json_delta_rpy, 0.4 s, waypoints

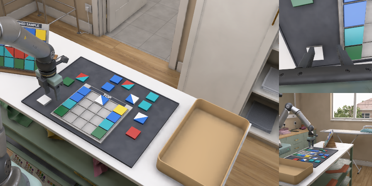R 453 178 910, 0 0 -100, -7 -100 0, 54. Base. Camera -135 -557 1818, 63 33 -70, 53 -85 7

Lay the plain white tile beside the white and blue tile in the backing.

{"arm": {"position": {"x": -23.1, "y": 35.6, "z": -10.4}, "rotation": {"roll": 0.0, "pitch": 0.1, "yaw": -0.4}}, "base": {"forward": 0.0, "left": 0.2, "turn_left": 0.0}}
